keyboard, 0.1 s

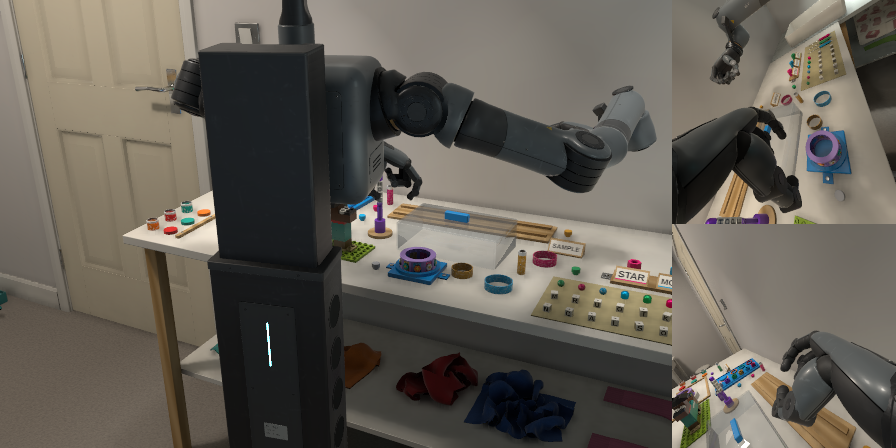R 453 490 1615, -85 52 10, 2 -15 99, 10, tips 17 28 108, 26 65 109, 6 44 75, -13 40 66. L 109 555 1515, 0 100 1, -100 0 -5, 37, tips 17 -10 114, 27 -83 116, 6 -44 75, -13 -40 66. Base. Camera 725, -1 38 93, 100 3 0

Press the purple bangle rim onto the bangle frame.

esc
